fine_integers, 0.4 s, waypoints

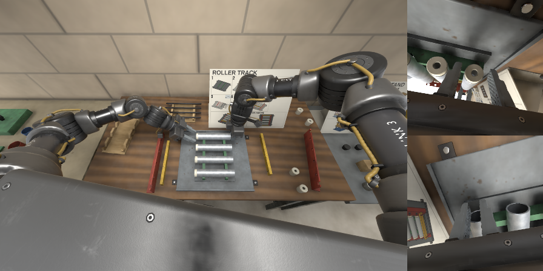R 525 -61 56, 0 0 -100, -98 -17 0, 16. L 489 133 60, 12 -69 -71, 98 18 0, 44. Base. Head 10 57. Camera 120 12 662, 53 10 -84, 18 -98 0
52471,-6144,5640,-24028,20162,-14,1631,48880,13330,5951,15802,18889,-6523,4360,0,0,0,1807,9995

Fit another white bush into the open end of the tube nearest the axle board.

52485,-6594,10420,-24039,20177,-62,1631,48740,14232,6418,15814,18859,-6538,4360,4,1,-2,1803,9991
